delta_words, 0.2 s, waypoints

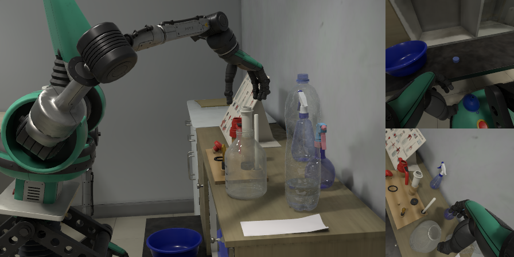R 127 202 1313, 0 100 1, 84 -1 54, 77, tips 15 1 124, 21 93 125, 4 93 125, -12 94 122, -28 94 107. L -305 865 1597, 3 88 -47, -98 -7 -18, 36, tips 15 -21 125, 24 -72 125, 6 -72 125, -10 -41 66, -21 -39 60. Base. Camera 1331, -1 21 98, 100 5 0

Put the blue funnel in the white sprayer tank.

R down 1 tipaway 0 close 1t500500500i500500501m500500500r500501500l500500500 L down 10 tipaway 0 close 1t500500500r500500500l500500500 B500500500
